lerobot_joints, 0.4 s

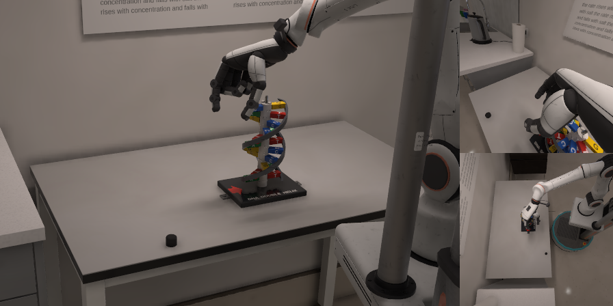R joints -22 7 109 36 53 -61, 496 365 274, -29 30 -91, 69 73 1, 40, tips 21 23 176, 21 109 178, 9 62 105, -14 58 93, -31 56 84. Torso joints 492. Camera -1015 623 794, 91 -16 -38, -16 -99 3
{"j1.pos": -22.3, "j2.pos": 7.1, "j3.pos": 109.2, "j4.pos": 36.5, "j5.pos": 53.5, "j6.pos": -61.0, "grip.pos": 30, "thumb_x.pos": 21.1, "thumb_y.pos": 23.5, "thumb_z.pos": 176.4, "index_x.pos": 21.3, "index_y.pos": 108.9, "index_z.pos": 178.2, "middle_x.pos": 8.8, "middle_y.pos": 61.6, "middle_z.pos": 105.4, "ring_x.pos": -14.3, "ring_y.pos": 57.8, "ring_z.pos": 93.0, "little_x.pos": -30.8, "little_y.pos": 55.7, "little_z.pos": 84.4, "t1.pos": 491.9}

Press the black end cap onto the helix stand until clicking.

{"j1.pos": -29.5, "j2.pos": 11.5, "j3.pos": 113.4, "j4.pos": 45.8, "j5.pos": 48.7, "j6.pos": -70.7, "grip.pos": 30, "thumb_x.pos": 21.1, "thumb_y.pos": 23.0, "thumb_z.pos": 176.4, "index_x.pos": 21.4, "index_y.pos": 108.6, "index_z.pos": 178.2, "middle_x.pos": 9.0, "middle_y.pos": 62.3, "middle_z.pos": 104.7, "ring_x.pos": -14.4, "ring_y.pos": 57.2, "ring_z.pos": 93.4, "little_x.pos": -30.5, "little_y.pos": 55.8, "little_z.pos": 84.7, "t1.pos": 491.9}
